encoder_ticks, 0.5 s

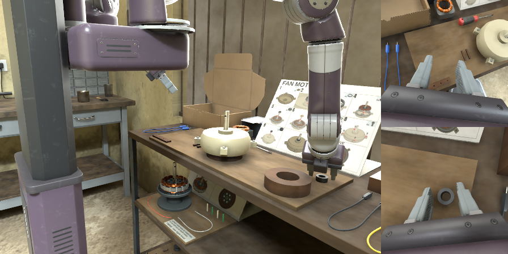R joints 31 77 28 68 119 38 8, 510 -321 38, 61 26 -75, 40 -92 1, 47. L joints 38 20 55 106 115 40 -2, 380 274 224, 56 -30 -77, -48 -88 0, 46. Torso joints 888. Base. Camera -242 -705 352, 57 78 -24, 81 -59 1
2402,2928,2361,2827,3404,2478,2139,47,2485,2277,2670,3257,3351,2506,2027,46,888,0,0,2048

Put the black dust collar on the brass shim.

2402,2932,2361,2823,3406,2476,2137,0,2485,2278,2670,3257,3351,2506,2027,46,888,0,0,2048
